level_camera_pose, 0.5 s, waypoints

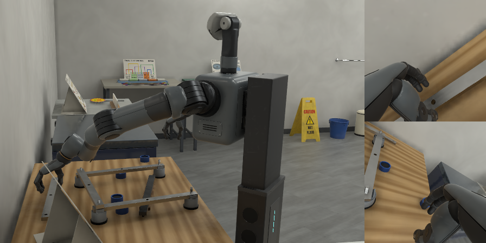R -33 546 2070, 0 100 0, -97 0 24, 44, tips 17 17 123, 26 77 124, 6 77 124, -15 77 121. L -536 660 1624, -1 100 7, 98 0 21, 50, tips 17 -14 124, 27 -80 124, 6 -80 124, -16 -80 121. Base. Camera 712, 1 22 98, 100 -3 0
R492637767500600500403500524044t500500500i500500500m500500500r500500500 L366665656499600507598500521050t500500500i500500500m500500500r500500500 B500500500

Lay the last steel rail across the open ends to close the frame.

R492637767500600500403500523043 L366673656499600507598500521039t500494500i500505500m500504500r500505500
